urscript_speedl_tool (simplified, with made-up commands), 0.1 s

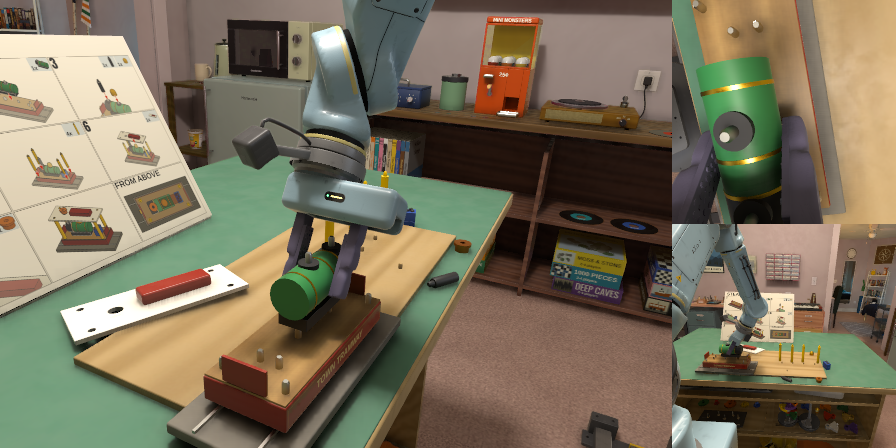R -25 200 398, -23 87 -44, -89 -1 45, 36. Camera 295, 1 36 93, 100 -4 0

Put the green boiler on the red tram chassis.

speedl(in_tool([-0.013, 0.002, 0.020, 0.02, 0.04, 0.02]), a=5)
rq_move(163)
